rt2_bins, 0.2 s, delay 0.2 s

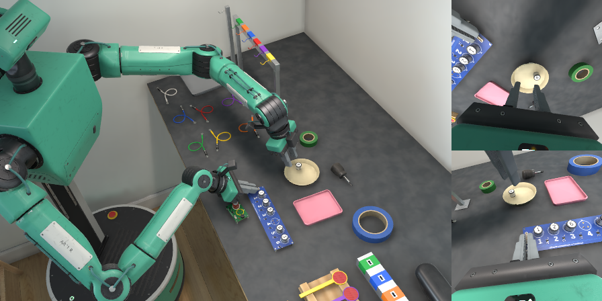R 655 45 28, 66 42 -62, 54 -84 0, 4. L 764 136 87, 26 3 -97, 30 95 11, 29. Camera 898 -802 1146, -24 65 -73, 97 24 -11

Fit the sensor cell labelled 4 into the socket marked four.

0 128 128 128 128 128 128 255 131 133 125 153 146 90 189
